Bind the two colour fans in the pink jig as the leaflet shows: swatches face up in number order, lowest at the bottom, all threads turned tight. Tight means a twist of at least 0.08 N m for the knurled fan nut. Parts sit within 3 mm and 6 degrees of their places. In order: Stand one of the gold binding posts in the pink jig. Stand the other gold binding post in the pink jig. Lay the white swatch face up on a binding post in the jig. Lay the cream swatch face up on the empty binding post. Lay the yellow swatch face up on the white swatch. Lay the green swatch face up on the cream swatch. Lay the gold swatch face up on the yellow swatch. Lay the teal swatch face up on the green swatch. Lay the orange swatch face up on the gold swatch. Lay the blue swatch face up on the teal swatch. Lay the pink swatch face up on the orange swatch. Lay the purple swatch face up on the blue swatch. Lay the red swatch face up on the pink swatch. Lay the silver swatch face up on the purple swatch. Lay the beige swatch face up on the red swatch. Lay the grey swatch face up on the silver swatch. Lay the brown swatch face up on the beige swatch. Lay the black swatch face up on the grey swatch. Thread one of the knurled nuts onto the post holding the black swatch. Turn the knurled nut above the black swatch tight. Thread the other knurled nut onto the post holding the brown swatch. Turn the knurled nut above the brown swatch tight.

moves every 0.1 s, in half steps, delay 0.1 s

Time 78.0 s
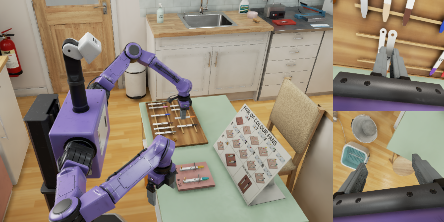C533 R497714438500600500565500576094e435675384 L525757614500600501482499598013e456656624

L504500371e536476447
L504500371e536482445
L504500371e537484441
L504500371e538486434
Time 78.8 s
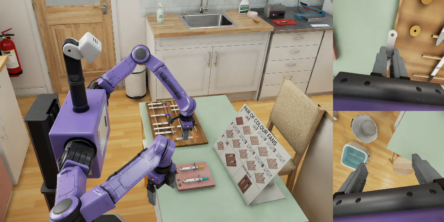C533 R497714438500600500565500576094e435675384 L526757566500600501482499598013e470650599

L506502371e530506420
L508504373
L511508380
L513512393
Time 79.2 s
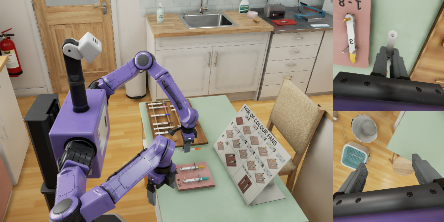C533 R497714438500600500565500576094e435675384 L527758545499600501482499598013e474651587

L512512417
L510510443
L507506469
hold
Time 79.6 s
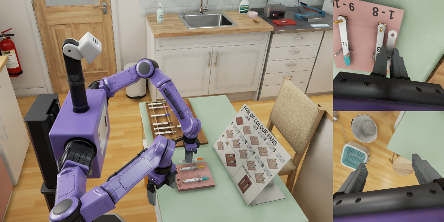C533 R497714438500600500565500576094e435675384 L529760530500600501482499598013e477655575

hold
hold
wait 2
L502500486
L504502474
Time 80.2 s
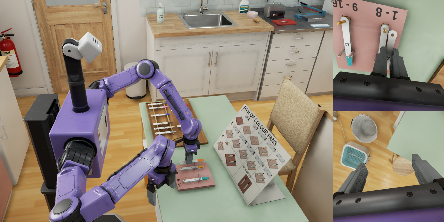C533 R497714438500600500565500576094e435675384 L529760530500600500482500598013e478656574

L502506476e506512489
L502510488
L500514498
L500516500
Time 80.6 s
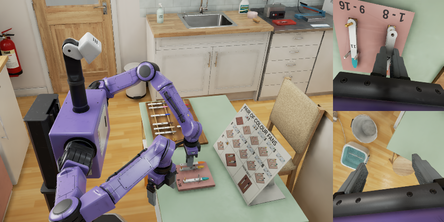C533 R497714437500600500565500576094e435675384 L529761526500600500482499598013e479657572

L500526502
L500532500
L500528500
L500522502500498498514
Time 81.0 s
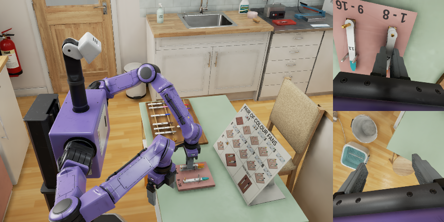C533 R497714438500600500565500576094e435675384 L529764526499600500482500598014e480660571

hold
hold
hold
hold
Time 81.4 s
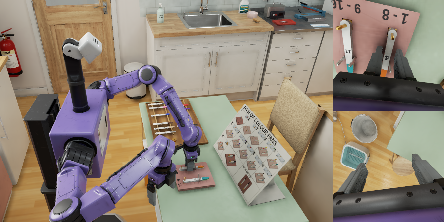C533 R497714438500600500565500576094e435675384 L529767526500600500481500598028e480661570

hold
L499474504
L496452513
L485438542
L471448574e468448566
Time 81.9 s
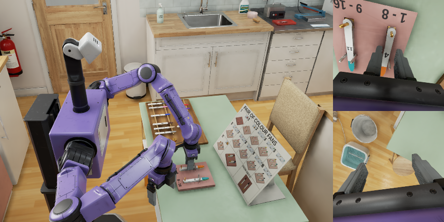C533 R498714438500600500565500576094e435675384 L529762528500600500481500598028e478655574

L462466601e466452581
L458488612e465464585
L457500616
L455504618
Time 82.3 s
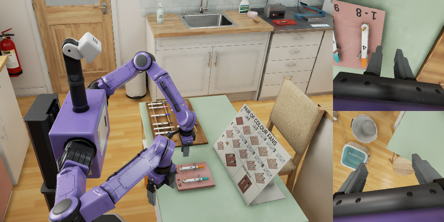C533 R497714438500600500565500576094e435675384 L523756543501600500481500598028e473649585

L455502618
L455504618e453486581
L455504618e449492581
L455504618e445496580
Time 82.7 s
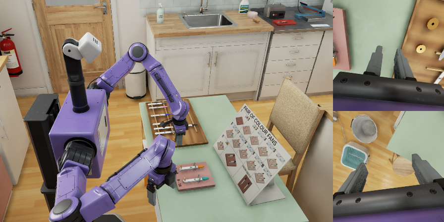C533 R497714438500600500565500576094e435675384 L515757567500600499481501598028e462644604

L455504618
L455504616
L455504618502502502500
L457502618e431510567
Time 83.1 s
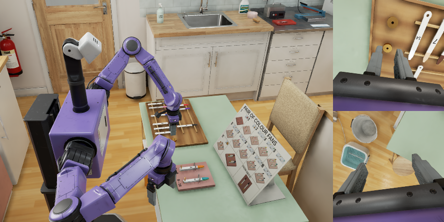C533 R497714438500600500565500576094e435675384 L507757588500600499481501598028e451644617

L457504618e428516565
L457504618502500500500e427518558
L455504618e426516550
L455504618e430514541
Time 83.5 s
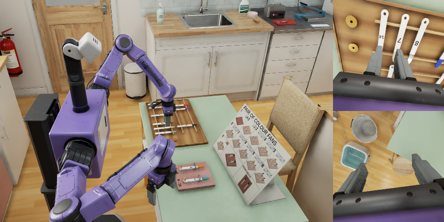C533 R497714438500600500565500576094e435675384 L500758607500600499482501598028e441647627

L453504618e448500517
L455506618e468488498
L461514609e488484490
L467522594e503492492
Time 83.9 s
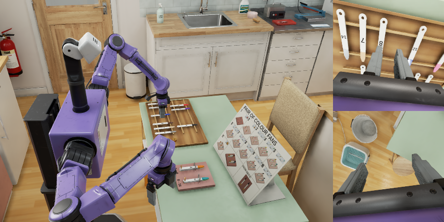C533 R497714438500600500565500576094e435675384 L491759631500600499482501598028e429647631

L476530565e519498495
L485532538e527502495
L493524515e523502494
Le513500496
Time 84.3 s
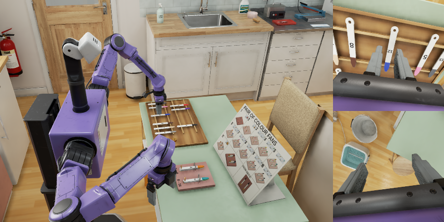C533 R497714438500600500565500576094e435675384 L488764642500600500482500598028e433647630

hold
L500500500
hold
L500504500
